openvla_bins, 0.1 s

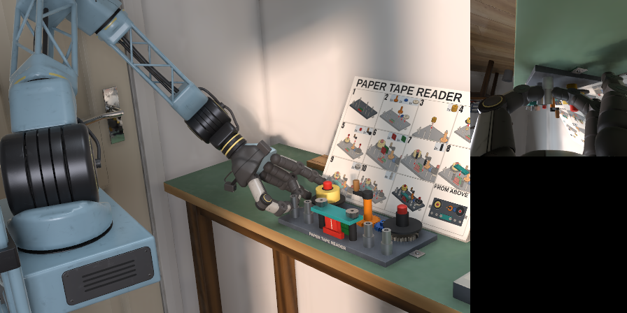R 131 110 1469, 70 70 -13, 51 -36 78, 13, tips 0 -20 158, 30 105 172, 0 16 160, -30 101 174. Base. Camera 621, -9 -94 -32

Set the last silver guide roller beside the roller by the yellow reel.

128 128 128 128 128 128 25 128 128 128 128 128 128 128 129 128 128 128 128 128 128 128
